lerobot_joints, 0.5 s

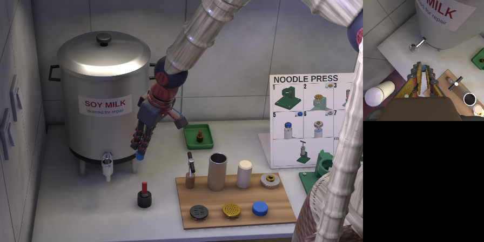R joints -35 28 30 92 -1 11 1, 564 380 221, 27 18 -95, 58 -82 0, 10. Torso joints 411. Camera -655 765 1199, 76 -31 -57, -35 -93 4
{"j1.pos": -35.5, "j2.pos": 27.9, "j3.pos": 30.2, "j4.pos": 91.7, "j5.pos": -1.3, "j6.pos": 11.0, "j7.pos": 1.5, "grip.pos": 7, "t1.pos": 410.9}

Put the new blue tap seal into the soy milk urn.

{"j1.pos": -38.3, "j2.pos": 38.2, "j3.pos": 25.6, "j4.pos": 78.7, "j5.pos": 1.3, "j6.pos": 18.3, "j7.pos": -1.4, "grip.pos": 0, "t1.pos": 410.8}
